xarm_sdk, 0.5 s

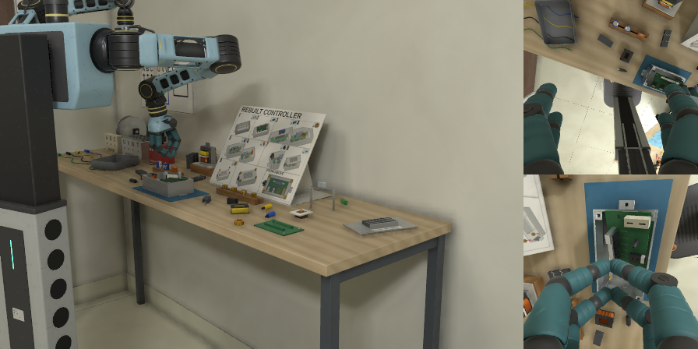R 363 -116 130, 20 -7 -98, -93 31 -21, 0, tips 19 -6 129, 19 5 129, -19 6 129, -19 -5 129. L 474 141 416, 0 0 -100, 0 -100 0, 112, tips 19 66 131, 19 -66 131, -19 -66 131, -19 66 131. Base. Camera -1101 -1337 461, 84 50 -21, 51 -86 -1
right.set_servo_cartesian([363.4, -116.0, 129.6, -167.8, 0.1, -108.7])
right.set_gripper_position(0)
right.move_thumb(18.6, -5.9, 129.0)
right.move_index(18.6, 5.4, 128.8)
right.move_middle(-18.6, 5.9, 128.9)
right.move_ring(-18.6, -5.4, 129.1)
left.set_servo_cartesian([473.8, 140.9, 416.1, -180.0, 0.1, 0.1])
left.set_gripper_position(850)
left.move_thumb(18.6, 66.1, 131.0)
left.move_index(18.6, -66.1, 131.0)
left.move_middle(-18.6, -66.1, 131.0)
left.move_ring(-18.6, 66.1, 131.0)
base.move(0.0, 0.0, 0.0)

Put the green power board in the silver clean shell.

right.set_servo_cartesian([370.6, -115.2, 107.6, -174.9, -9.6, -108.1])
right.set_gripper_position(261)
right.move_thumb(18.6, -25.3, 130.8)
right.move_index(18.6, 24.7, 131.2)
right.move_middle(-18.6, 25.3, 131.2)
right.move_ring(-18.6, -25.7, 131.5)
left.set_servo_cartesian([473.4, 140.8, 416.2, -179.9, 0.0, 0.1])
base.move(0.0, -0.1, 0.0)
